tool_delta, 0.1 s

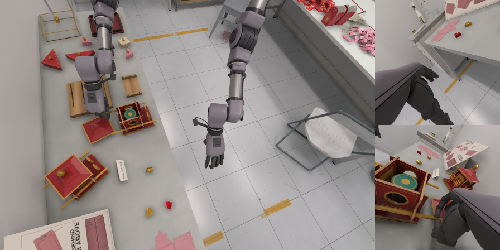R -295 725 379, 7 100 3, 4 3 -100, 0, tips 15 36 108, 21 52 109, 5 45 63, -12 42 56, -27 38 55. L 168 755 214, 0 100 0, -10 0 100, 96, tips 15 12 123, 26 -105 124, 5 -106 125, -16 -106 122, -40 -102 103. Base. Camera 1570, 9 90 42, 99 -10 0

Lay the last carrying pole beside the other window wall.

R509497502500500500500t501505498i500495496m500500501r500500500l500500500 L500500500 B500500500
